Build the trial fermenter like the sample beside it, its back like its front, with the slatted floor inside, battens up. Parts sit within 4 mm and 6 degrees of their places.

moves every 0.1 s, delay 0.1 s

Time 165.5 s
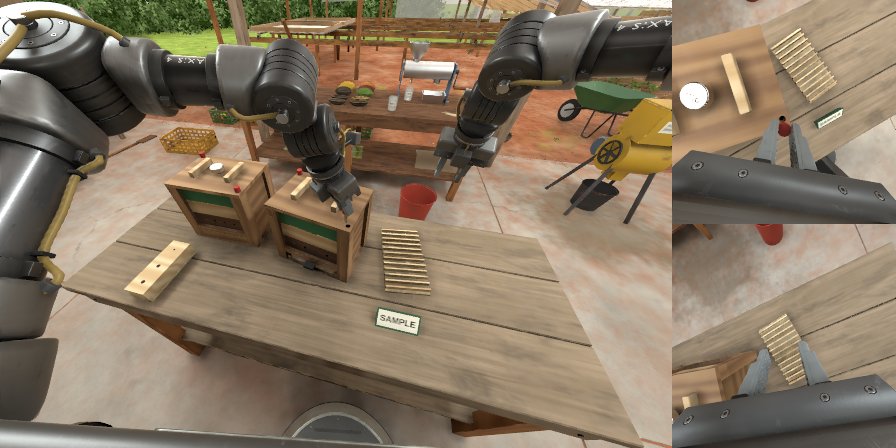C546 R579584378509594533591506458040e606505305 L512590353529593521557501418017e432516328 E503545

L499504499
L499500500
hold
hold
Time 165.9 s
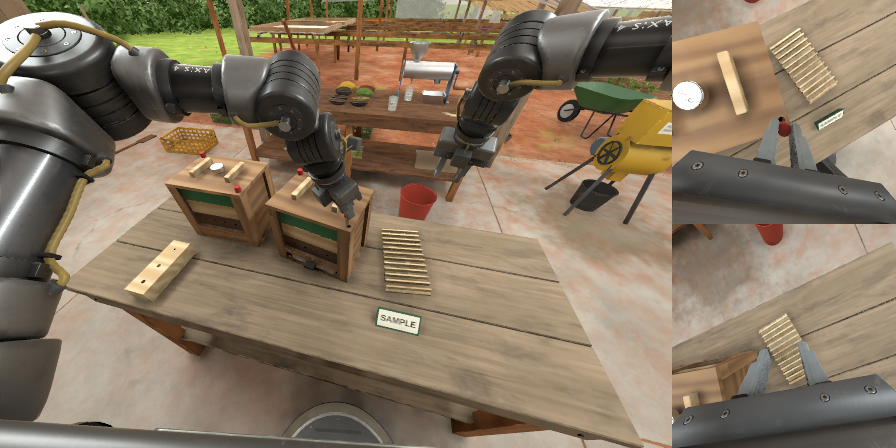C546 R579583378509594533591506458040e607505305 L513592353530593521557500418017e433518329 E503545

L500500500
L501501502
L502503502
L503504502
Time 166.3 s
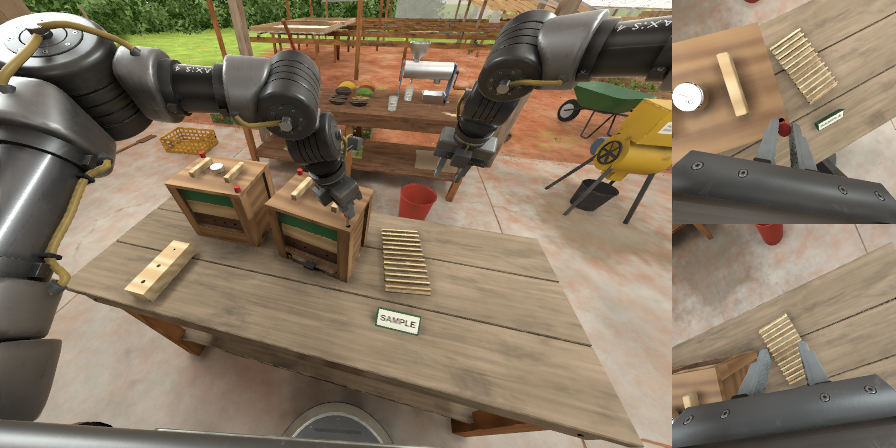C546 R579583378509594533591506458040e607505305 L514592353530593521557500418017e433518329 E503545

L502504501
L501505501
L500506500
L499506500
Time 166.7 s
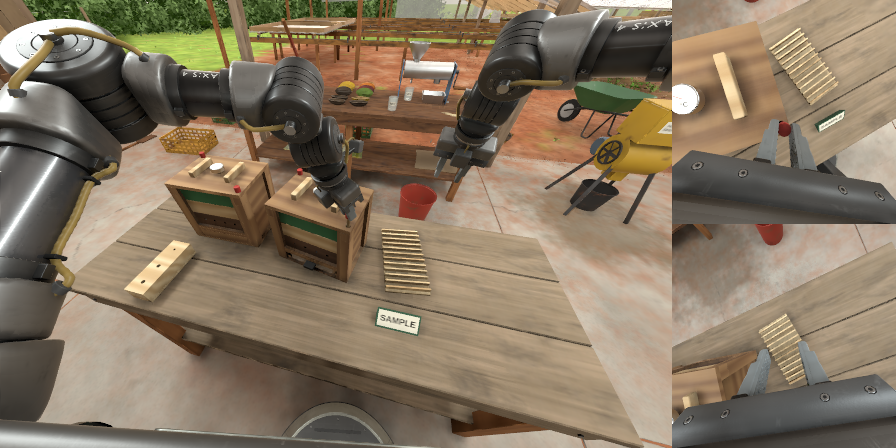C546 R579583378509594533591506458040e607505305 L514594354530593521557500418017e434519329 E503545

L499505500
L500506500
L500506500
L500506499
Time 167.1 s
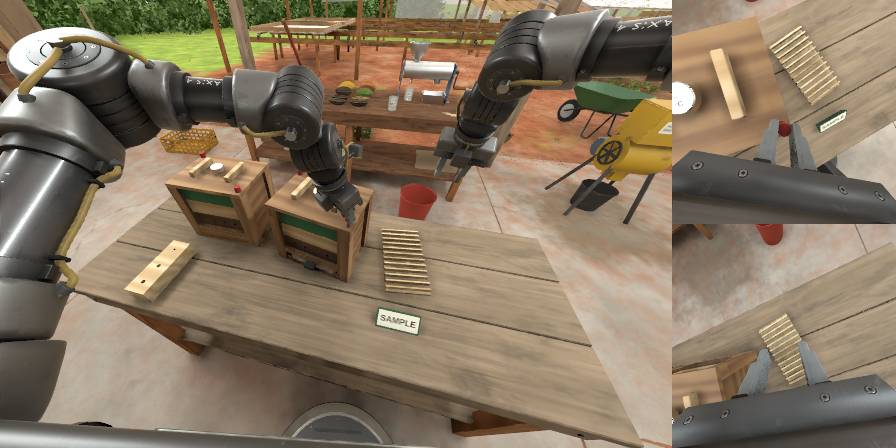C546 R579583378509594533591506458040e607505305 L514597354530593521557500418017e434521330 E503545

L500505499
L500506500
L500506500
L500506500
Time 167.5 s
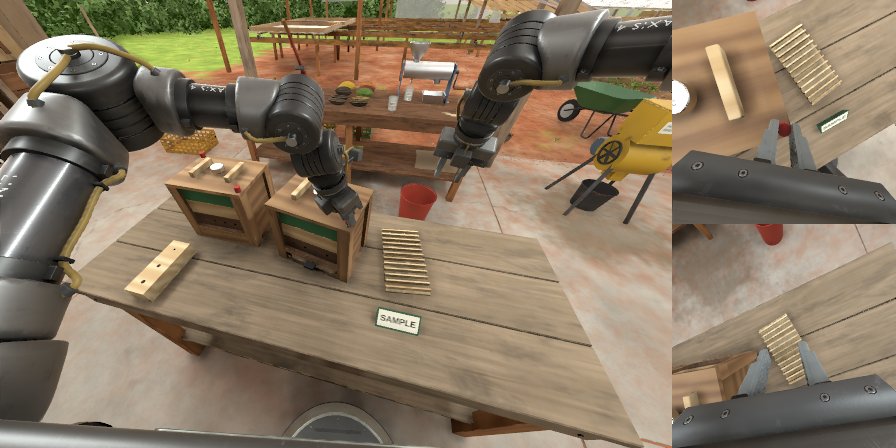C546 R579583378509594533591506458040e607505305 L514599354530593521557501418017e434522331 E503545

L500506499
L500506499e500500500
L500505500
L500505500
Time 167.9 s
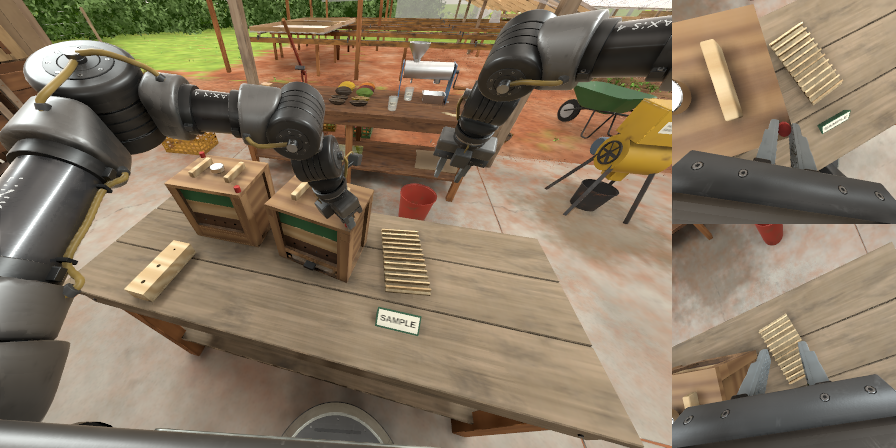C546 R579583378509594533591506458040e607505305 L514601354530593521557500418017e434523331 E503545

L500504500500499500518
hold
hold
hold
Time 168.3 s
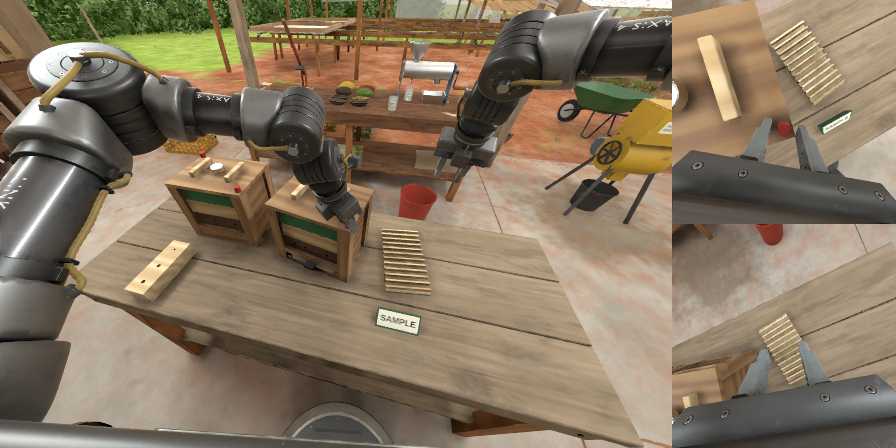C546 R579583378509594533591506458040e607505305 L514603354530593521558500418035e435524331 E503545

L500500499
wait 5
L499500500
hold
hold
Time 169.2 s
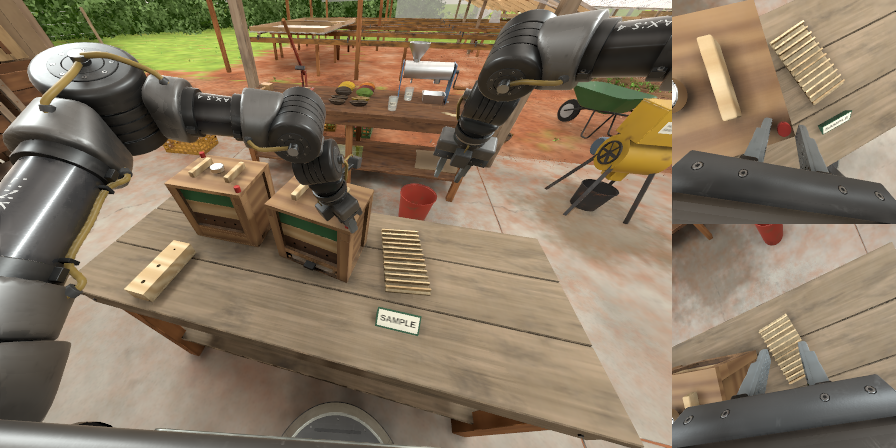C546 R579583378509594533591506458040e607505305 L514603354530593521558500418035e435524331 E503545

hold
L498495499
L497489497
L494479495
L491472493500500500540
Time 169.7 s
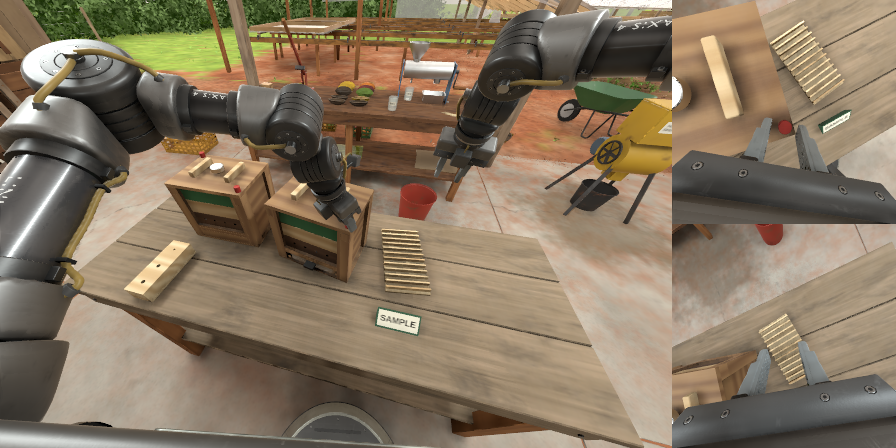C546 R579583378509594533591506458040e607505305 L513601353530593521558500418035e434523331 E503545

L489465490500500500540
L489463486499501500540
L487461481499500500540
L485462476500500500536
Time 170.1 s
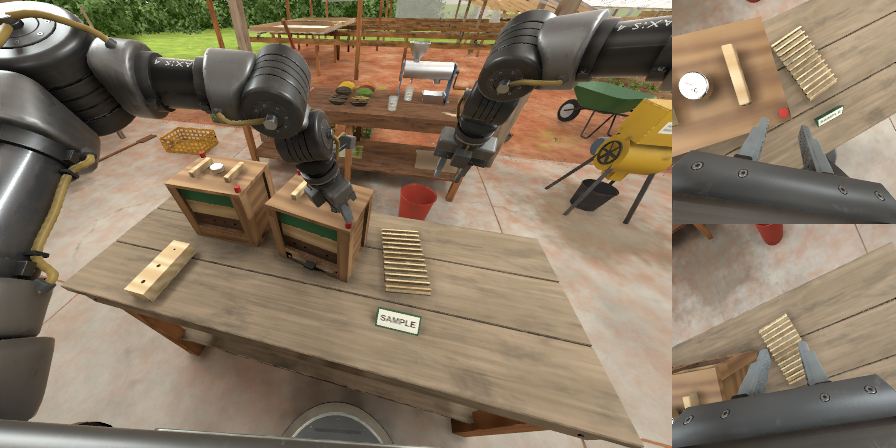C546 R579583378509594533591506458040e607505305 L509588350530593521557500418050e429515327 E503545

L483467474
L484474475
L487483481
L492490488
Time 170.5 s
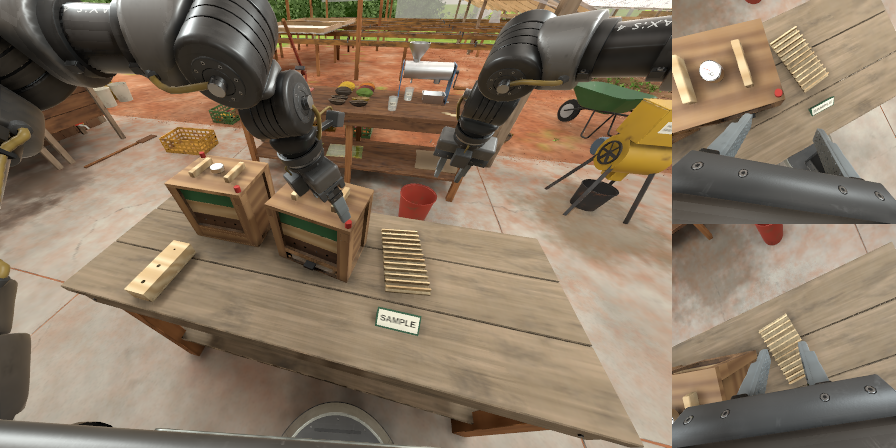C546 R579583378509594533591506458040e607505305 L503575340530593522558501418086e421506321 E503545

hold
L500500498
L500500500e500497498
hold
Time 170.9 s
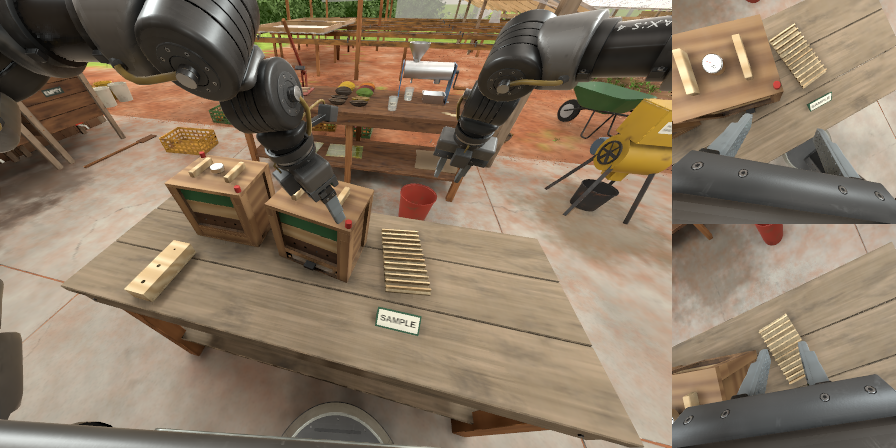C546 R579583378509594533591506458040e607505305 L501572337530593521558500418086e419504319 E503545

hold
hold
hold
hold
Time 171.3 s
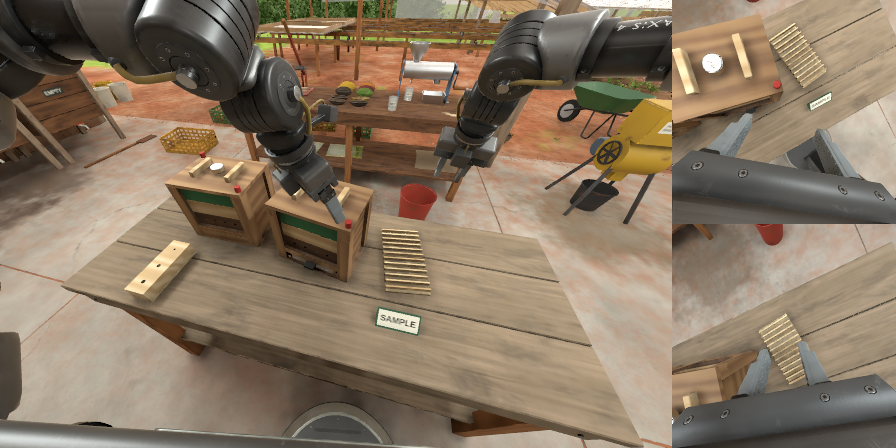C546 R579583378509594533591506458040e607505305 L501572337530593521558500418086e419503319 E503545

hold
hold
hold
hold
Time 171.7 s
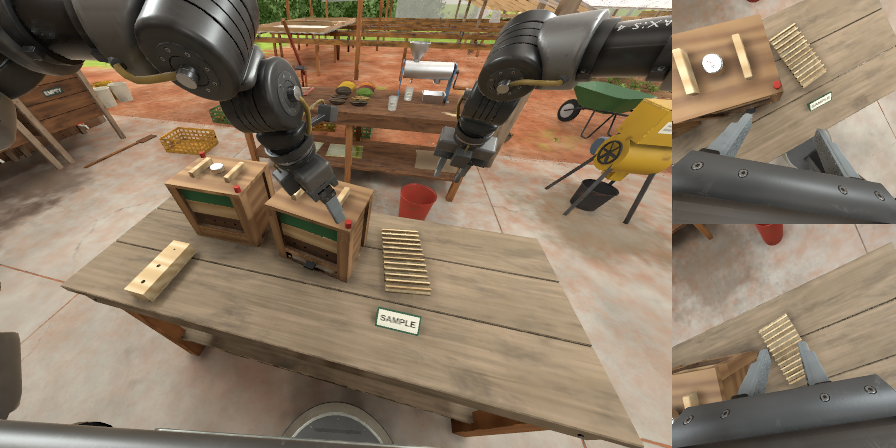C546 R579583378509594533591506458040e607505305 L501572337530593521558500418086e419503319 E503545

hold
hold
hold
hold
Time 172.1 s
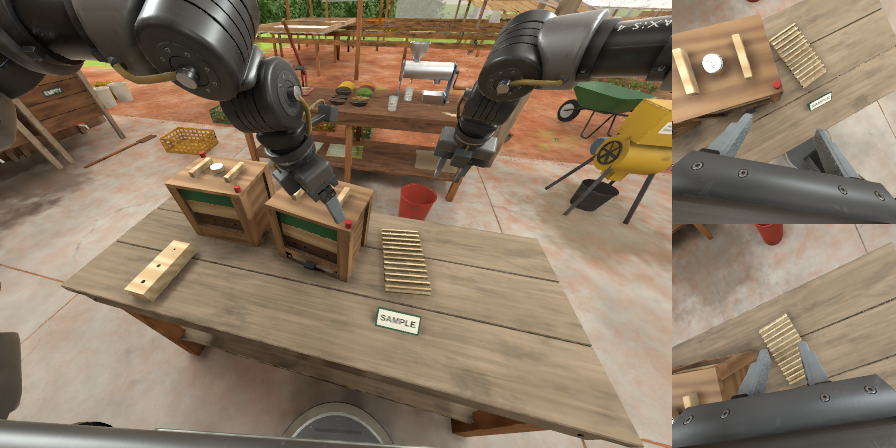C546 R579583378509594533591506458040e607505305 L501572337530593521558500418086e419503319 E503545

done
